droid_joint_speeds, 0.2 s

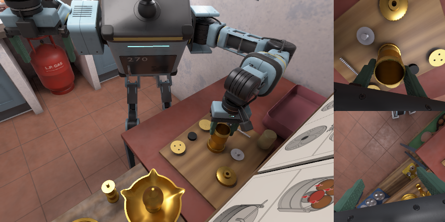R joints 18 136 43 104 138 -95 41, 410 -283 324, 0 0 -100, 0 100 0, 110. L joints 129 44 -86 97 95 -97 -135, 543 232 105, 0 -1 -100, -15 -99 0, 56. Torso joints 309. Base. Camera 911 -22 628, -67 11 -74, 11 99 5

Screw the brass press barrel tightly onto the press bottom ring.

[0.00, 0.00, 0.00, 0.00, 0.00, 0.00, 0.00, 0.00, -0.10, 0.01, 0.15, 0.02, -0.06, -0.08, -2.07, 0.58, -0.002, 0.000, 0.000, 0.00]
